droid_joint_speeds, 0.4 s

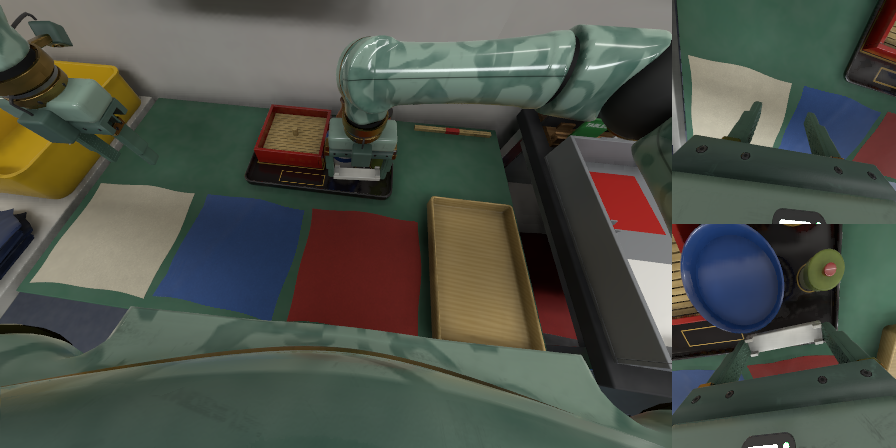R joints 104 14 -98 98 115 -97 112, 489 -9 58, 9 0 -100, 4 -100 0, 99. L joints 112 84 -89 125 132 -115 80, 412 380 149, 8 -1 -100, 1 -100 1, 60. Torso joints 228. Base. Head 6 64. Camera 177 6 440, 43 4 -90, 10 -100 0

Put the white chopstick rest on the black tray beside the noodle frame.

[0.00, -0.53, -0.01, -0.52, 0.08, 0.01, 0.12, 0.14, 0.00, 0.00, 0.00, 0.00, 0.00, 0.00, 0.00, 0.45, -0.001, 0.000, 0.000, 0.000, 0.00, 0.00]
